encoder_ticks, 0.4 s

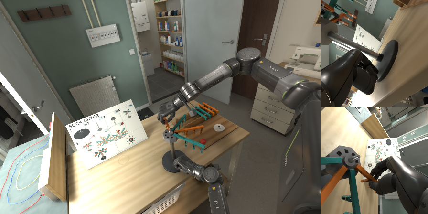R joints 107 40 -114 100 66 -38 24, 563 -126 242, 31 -15 -94, 66 74 11, 7, tips 15 36 124, 24 58 125, 7 58 125, -10 43 56, -22 42 51. L joints 14 6 -58 94 -52 -58 45, 459 -29 20, 63 22 -74, -75 41 -52, 0, tips 21 -44 80, 17 -51 125, 6 -43 75, -10 -40 66, -22 -38 60. Torso joints 389. Base. Camera 168 351 758, 55 -62 -56, -81 -57 -15
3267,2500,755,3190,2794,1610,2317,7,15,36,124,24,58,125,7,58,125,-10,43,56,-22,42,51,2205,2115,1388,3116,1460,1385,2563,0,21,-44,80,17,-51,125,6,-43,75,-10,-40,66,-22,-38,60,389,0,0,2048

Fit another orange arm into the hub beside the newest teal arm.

3260,2491,754,3166,2840,1615,2283,0,16,49,120,22,51,123,6,52,122,-10,43,56,-21,42,51,2204,2116,1388,3105,1465,1386,2565,0,21,-45,80,18,-48,123,6,-43,76,-10,-40,66,-22,-38,60,389,0,0,2048
